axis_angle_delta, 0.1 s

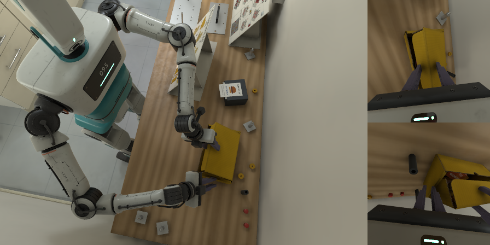R 642 -183 870, 50 42 -76, -32 90 29, 17. L 583 -47 924, 44 5 -90, 89 11 44, 49. Base. Camera 573 -269 1815, -16 30 -94, 93 37 -4

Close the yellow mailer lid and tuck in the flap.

right position: -0.1 0.0 -1.2; rotation: -0.79 0.60 -0.11 1.2; gripper: 1.6
left position: -0.5 0.0 -2.0; rotation: 0.13 -0.99 -0.01 3.7; gripper: 4.8
